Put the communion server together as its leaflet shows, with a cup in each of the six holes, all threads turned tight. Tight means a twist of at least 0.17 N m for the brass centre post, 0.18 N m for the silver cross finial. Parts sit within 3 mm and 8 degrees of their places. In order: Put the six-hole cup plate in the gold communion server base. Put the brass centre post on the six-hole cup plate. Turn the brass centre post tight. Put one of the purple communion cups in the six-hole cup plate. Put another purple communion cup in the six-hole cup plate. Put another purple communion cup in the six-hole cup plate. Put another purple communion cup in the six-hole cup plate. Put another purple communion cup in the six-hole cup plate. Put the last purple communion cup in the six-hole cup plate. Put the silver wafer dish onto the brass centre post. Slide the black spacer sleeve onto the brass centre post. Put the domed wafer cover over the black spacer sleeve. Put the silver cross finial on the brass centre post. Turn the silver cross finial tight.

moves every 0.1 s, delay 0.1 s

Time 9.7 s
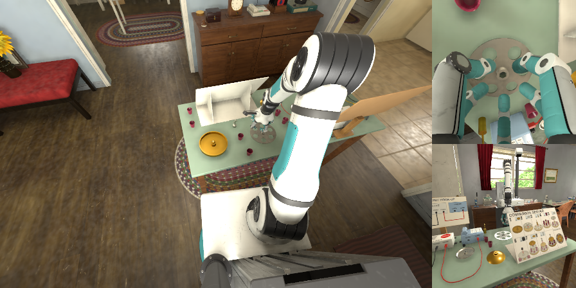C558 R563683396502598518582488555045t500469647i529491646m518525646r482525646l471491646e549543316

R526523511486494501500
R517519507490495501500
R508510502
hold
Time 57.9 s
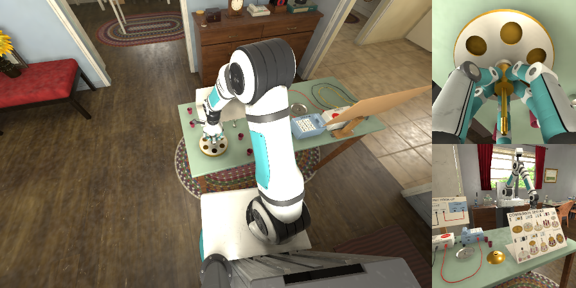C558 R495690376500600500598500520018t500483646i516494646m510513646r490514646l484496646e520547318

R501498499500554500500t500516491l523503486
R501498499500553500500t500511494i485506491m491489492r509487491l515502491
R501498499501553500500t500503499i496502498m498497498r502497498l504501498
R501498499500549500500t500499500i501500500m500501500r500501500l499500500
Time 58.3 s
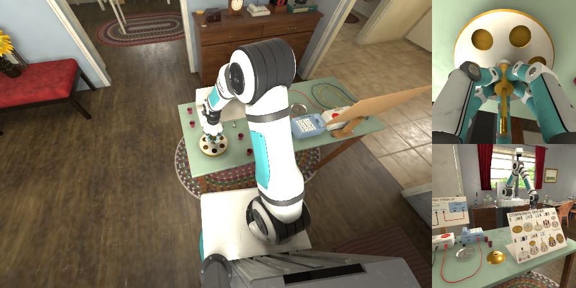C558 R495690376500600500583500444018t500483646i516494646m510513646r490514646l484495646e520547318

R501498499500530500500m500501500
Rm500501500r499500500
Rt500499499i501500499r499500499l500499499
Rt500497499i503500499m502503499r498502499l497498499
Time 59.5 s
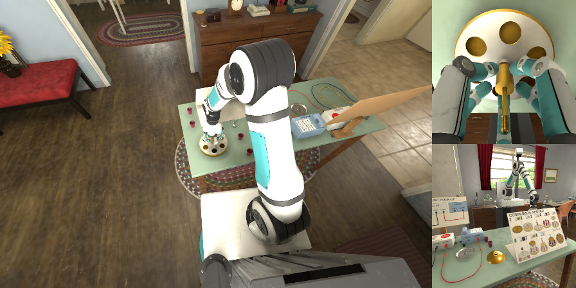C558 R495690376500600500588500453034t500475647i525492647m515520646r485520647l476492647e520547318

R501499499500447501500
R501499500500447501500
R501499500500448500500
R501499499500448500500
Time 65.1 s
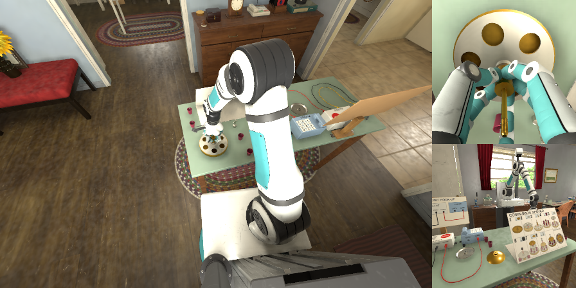C558 R495690376500600500572500569017t500484645i512488645m515508644r499517644l485503645e520548318

R500499499501527500500i473524474m473480476r502466477l535492475
Rt501524484i474526474m472482476r500465478l535489475
Rt501524484i474527474r499464478l536488475
Rt501524483i474528473m471482476r498463477l536486474
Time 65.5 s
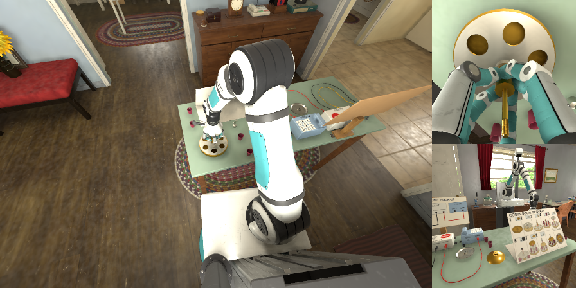C558 R495691376500600500591500542018t500484645i511487645m516507644r501517643l485504644e520547318

R500499499500506500500t501524484i474529473m470483476l537485474
R500499499500522500500t501524483i474530472r497462476l537484473
R501500499500531500500t501524484i475531473m470483476r497461476l538483473
R501500499500521500500t501524483i475532472m469484476r496461475l538481472
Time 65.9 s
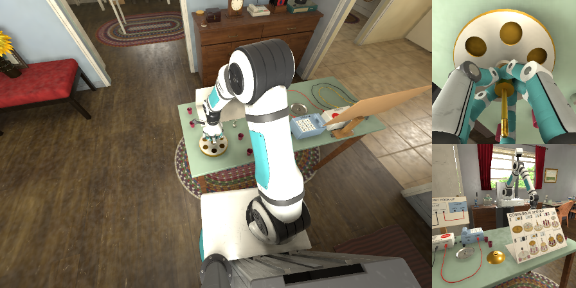C558 R495691376500600500597500524017t500484645i512488645m515507644r500517643l485503645e520548318

Rt502524483i476533472l539479472
Rt502524483m468485476r496460475l539478472
Rt502524483m467485476
Rt501517490i479523481m478485484r500471484l531488481
Rt500504498i495505497m494497497r500493497l507498497
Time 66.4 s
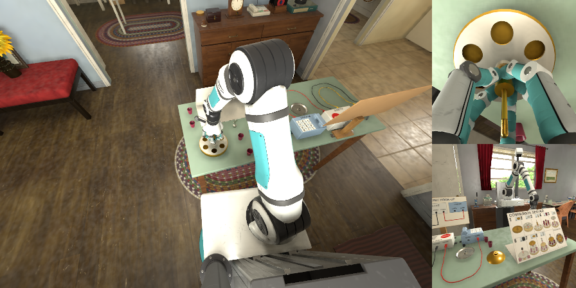C558 R495691376500600500599500514017t500484645i512488645m515508644r500517644l485503645e520548318

Rt500499500i501500500m501500500r500501500l499500500
Rm500501500
Rt500500499m499501500r499500500l499499500
Rt500500499i500501500m499501500r498500500
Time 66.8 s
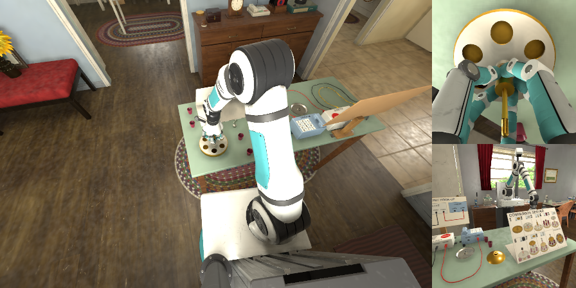C558 R495691376500600500599500513022t500481646i513486645m517508645r500519644l483504645e520548318

Rt500497500i503500500m500504500r496502500l497497500
Rt500493500i509501500m501509500r492505501l491493500
Rt500493501i512504501m500512501r488504502l490492501
Rt500496501i510505501m499509502r489501503l494491502
Ri505504501r492499502
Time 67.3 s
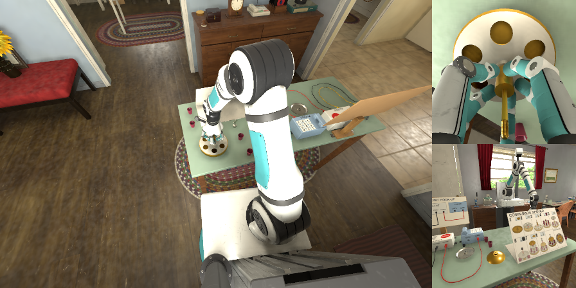C558 R495691376500600500599500512033t500475646i522489646m517518645r491523645l475497645e520548318

Rm499502501l501496501
hold
Rm499500500
Rr499500500
R501495499t500497500i502500500m501502500r498502500l498499500
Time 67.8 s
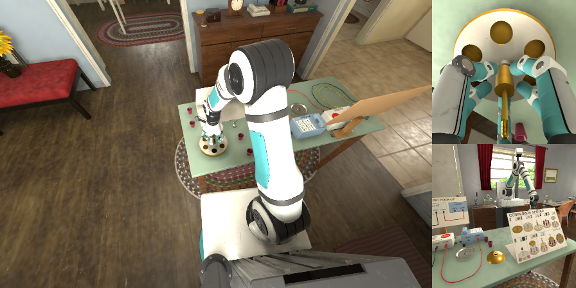C558 R495691376500600500599500512036t500474647i525491646m516521647r485521647l475492647e520548318

R501483499t500494500i505499500m503505500r496504500l494498500
R501469499t500493500i506498500m504506500r496505500l494498500
R501458499
R502455500502501501500
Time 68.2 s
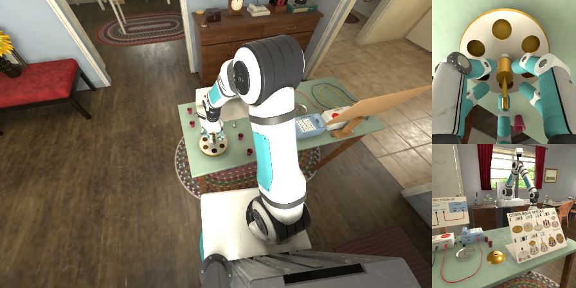C558 R495679376500600500599500512048t500468647i530490646m519526647r482526647l470490647e523542312

R505461500507501503500
R510470501512501505500l499500500
R518479503515502506500
R527488506515504505500
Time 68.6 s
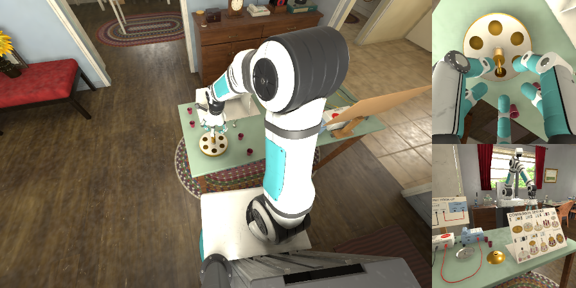C558 R499666378494599516599505511050t500467647i531490646m520527647r481526647l469490647e530534298

R535499509515506504500
R541507511513507503500
R544513512507508501500
R544518512500508499500
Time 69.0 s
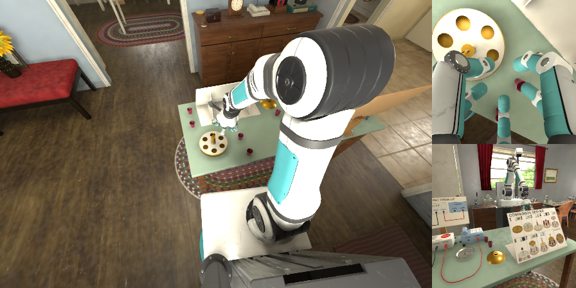C558 R515668383492594533600508502050t500467647i531490646m520527647r481526647l469490647e535533296

R541524512492507497500
R537526511487506497500
R531526510484504497500
R525526507484503497500
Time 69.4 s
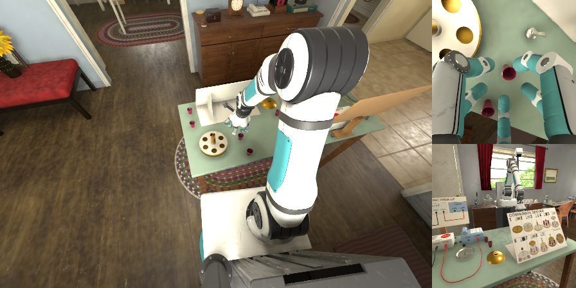C558 R530679387498599517600504492050t500467647i531490646m520527647r481526647l469490647e538540311

R518526505485502498500
R512522503488501499500
R506512501
hold
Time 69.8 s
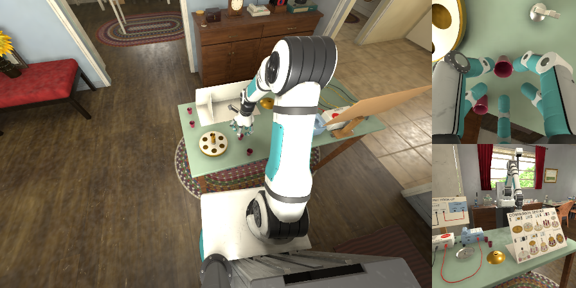C558 R536688388500600500600500490050t500467647i531490646m520527647r481526647l469490647e539548322

hold
hold
R501508498
R502517497
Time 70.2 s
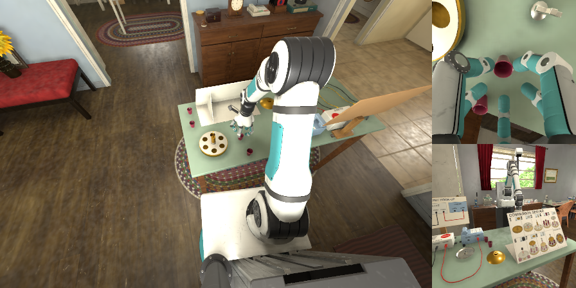C558 R536689389500600500600500490050t500467647i531490646m520527647r481526647l469490647e539548323

R502521497
R501519498500501500500t500502500i499501500m499499500r501499500l502500500
R501514499t500506500i495502500m497496500r503496500l505502500
R500509499t500509500i492503500m495493500r505493500l509503500
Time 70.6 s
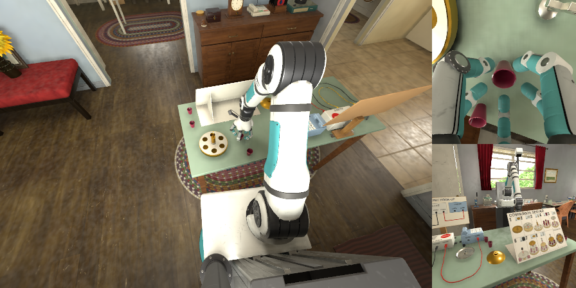C558 R536698388500600500599500489047t500469647i530490647m519526647r482526647l470490647e539552328

R500504499t500510500i490503500m493491500r506491500l511503500
Rt500505500i495502500m497496500r503496500l506502500
R501500499t500504500i495502500m497495500r503496500l505501500
Rt500503498i497501498m498497498r502497498l504501498
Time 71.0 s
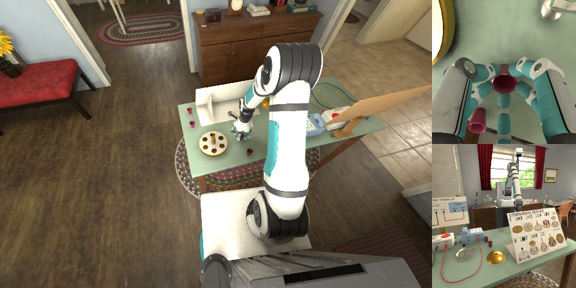C558 R536699388500600500599500489032t500477647i523493647m515520647r486520647l478493647e539553329

Rt500506497i492502496m495493496r505493496l508503496
hold
R500497500
R498485500500501500500i494502497
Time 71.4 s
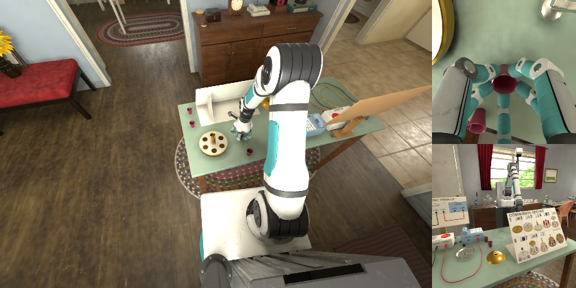C558 R536699388500600500599500489030t500478646i522493646m514519646r486518646l479493647e539553328

R493473499500503500500
R480467499500504500500
R466468500500504500500
R458469502500504500500
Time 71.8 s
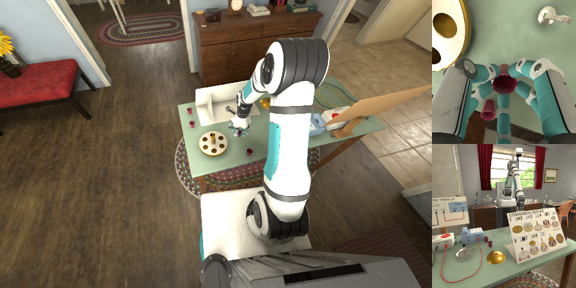C558 R527687388500600500599500484030t500478646i522493646m514519646r486518646l479493647e535547321

R456470502500505500500
R456471503500505500500
R456472503500504501500
R455476498500504501500
